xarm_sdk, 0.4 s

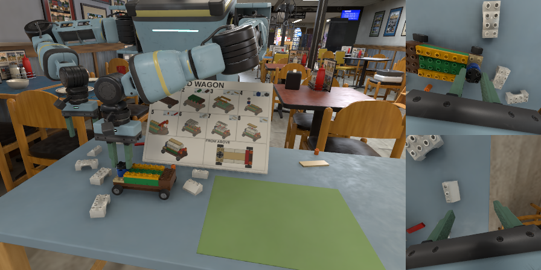R 336 -294 63, -1 0 -100, 31 -95 -1, 81. L 493 -14 74, 0 0 -100, 19 -98 0, 31. Base. Camera 982 383 401, -88 -29 -37, -32 95 2
right.set_servo_cartesian([335.6, -293.8, 62.9, -179.6, 0.5, 18.3])
right.set_gripper_position(627)
left.set_servo_cartesian([492.8, -14.3, 74.0, 179.8, -0.1, 10.8])
left.set_gripper_position(236)
base.move(0.0, 0.0, 0.0)

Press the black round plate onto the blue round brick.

right.set_servo_cartesian([335.7, -293.8, 62.8, -179.6, 0.5, 18.3])
left.set_servo_cartesian([494.8, -14.0, 73.0, 179.8, -0.1, 10.9])
left.set_gripper_position(153)
base.move(0.1, 0.0, 0.0)
